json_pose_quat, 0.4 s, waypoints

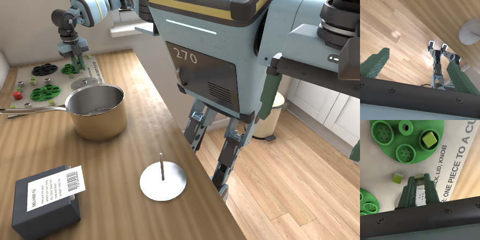R 240 -572 43, -1 0 -100, -100 6 1, 16. L 343 369 303, 0 0 -100, 0 -100 0, 110. Base. Camera 626 392 506, -57 -52 -64, -67 74 -1
{"right": {"position": [0.240, -0.572, 0.043], "rotation": [0.002, 0.686, -0.728, -0.002], "gripper": 0.016}, "left": {"position": [0.343, 0.369, 0.303], "rotation": [0.000, 1.000, 0.001, 0.001], "gripper": 0.110}, "base": [0.000, 0.000, 0.000]}

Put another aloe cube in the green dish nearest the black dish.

{"right": {"position": [0.251, -0.612, 0.064], "rotation": [0.002, 0.759, -0.651, 0.000], "gripper": 0.015}}
